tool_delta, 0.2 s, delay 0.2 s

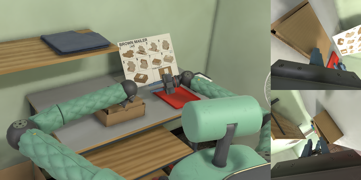R 132 844 1566, -95 25 -18, 29 92 -27, 26. L -15 853 1436, -9 71 70, 42 -61 67, 0. Base. Camera 972, 2 48 88, 100 -5 0

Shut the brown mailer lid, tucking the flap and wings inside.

R522491400479540509500 L494486511499498501500 B500500500
